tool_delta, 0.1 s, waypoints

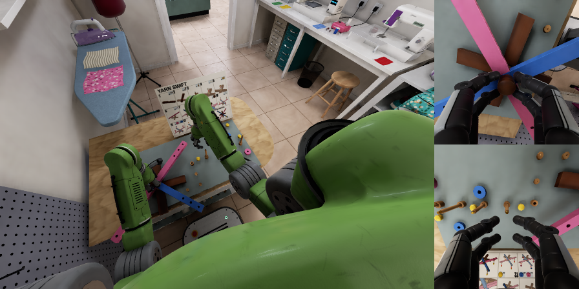R -68 628 387, 0 100 0, -90 0 -43, 22, tips 18 -19 147, 18 19 146, -18 19 146, -18 -19 146. L -296 667 196, 0 100 0, 59 0 -81, 21, tips 18 19 146, 18 -19 146, -18 -19 147, -18 19 146. Base. Camera 777, 0 86 51, 100 0 0

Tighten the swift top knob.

R499499500500500500501t500500500i500500500m500500500r500500500 L500500500500500500490t500494500i500504500m500505500r500496500 B500500500
